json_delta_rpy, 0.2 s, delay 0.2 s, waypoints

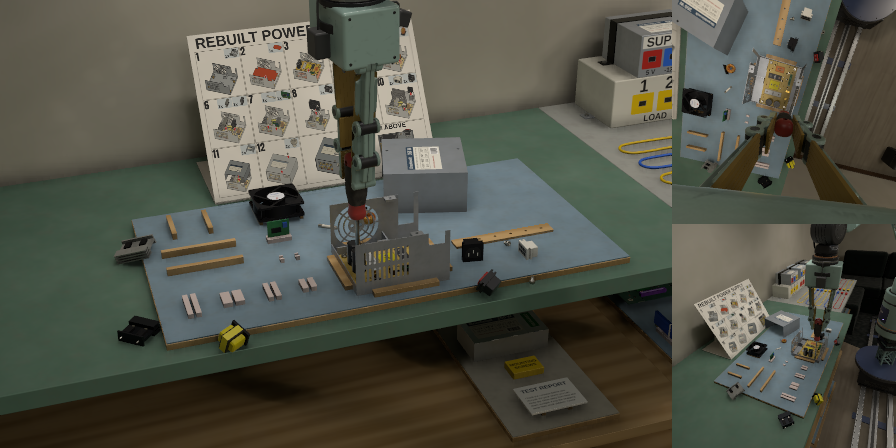R 766 647 210, 1 0 -100, -95 32 -1, 30. Base. Camera -223 1558 816, 67 -59 -46, -67 -74 -3

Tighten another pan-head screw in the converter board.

{"arm": {"position": {"x": 0.4, "y": -0.4, "z": 6.4}, "rotation": {"roll": 0.0, "pitch": -0.4, "yaw": 3.6}, "grip": 0.12}, "base": {"forward": -0.1, "left": -0.2, "turn_left": 0.0}}
